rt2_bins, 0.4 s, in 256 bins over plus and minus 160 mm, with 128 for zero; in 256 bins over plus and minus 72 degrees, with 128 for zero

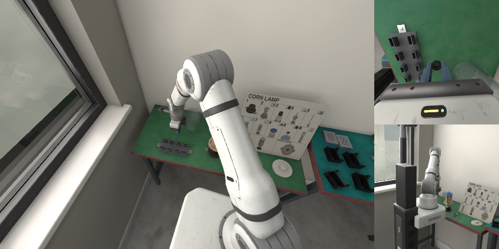R 470 377 815, 1 0 -100, 100 5 1, 22. Base. Camera -5 173 1547, 58 18 -80, 30 -95 0

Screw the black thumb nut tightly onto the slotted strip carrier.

0 123 93 195 127 128 183 254 128 128 128
